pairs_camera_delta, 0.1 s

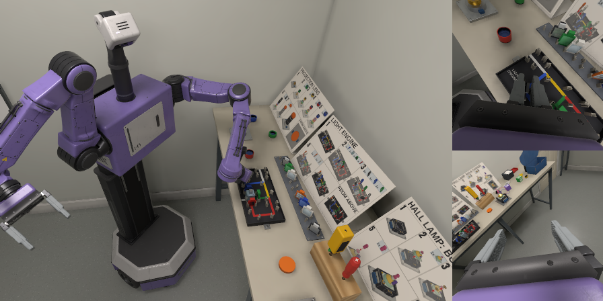R -458 204 736, 72 69 4, -56 63 -54, 94. L 94 99 1242, 39 13 91, 80 43 -41, 17. Base. Camera 1000, 5 -73 -69

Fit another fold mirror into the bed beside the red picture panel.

R: position x=+0 y=+0 z=+0 | L: position x=+22 y=-34 z=-13 rotation rx=-0.6 ry=-0.1 rz=+0.5 | base forward=+0 left=+0 turn_left=+0.0
